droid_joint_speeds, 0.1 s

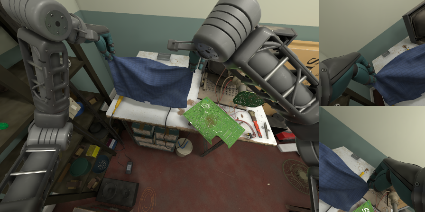R joints 93 24 -63 97 48 -100 61, 595 -58 1067, 20 -2 -98, 98 -5 20, 0, tips 14 40 124, 22 49 125, 4 48 125, -13 47 121. L joints 65 27 -18 102 33 -107 21, 610 251 1074, 22 -1 -98, -97 5 -22, 0, tips 15 -39 125, 22 -52 126, 4 -51 127, -13 -47 122. Torso joints 166. Base. Head 8 55. Camera 231 10 1320, 57 8 -82, 14 -99 0

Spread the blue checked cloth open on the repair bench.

[0.00, 0.00, 0.00, 0.00, 0.00, 0.00, 0.00, 1.00, 0.000, 0.000, 0.000, 0.000, 0.000, 0.000, 0.000, 0.000, 0.000, 0.000, 0.000, 0.000, 0.00, 0.00, 0.00, 0.00, 0.00, 0.00, 0.00, 1.00, 0.000, 0.000, 0.000, 0.000, 0.000, 0.000, 0.000, 0.000, 0.000, 0.000, 0.000, 0.000, 0.000, 0.000, 0.000, 0.00, 0.00, 0.00]
